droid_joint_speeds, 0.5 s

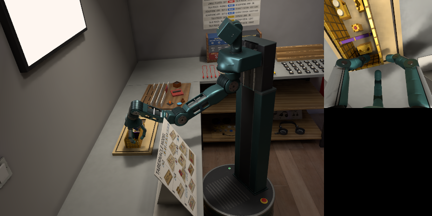R joints 5 63 64 -39 -107 -127, 646 -115 88, 0 0 -100, -24 97 0, 44, tips 0 -30 153, 27 15 153, -26 15 153. Torso joints 484. Base. Camera 957 1171 992, -31 -82 -48, -90 41 -11

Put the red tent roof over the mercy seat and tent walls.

[0.00, 0.09, -0.02, -0.01, -0.06, -0.05, 0.70, 0.000, 0.000, 0.000, 0.000, 0.000, 0.000, 0.000, 0.000, 0.000, 0.000, 0.000, 0.000, 0.000]
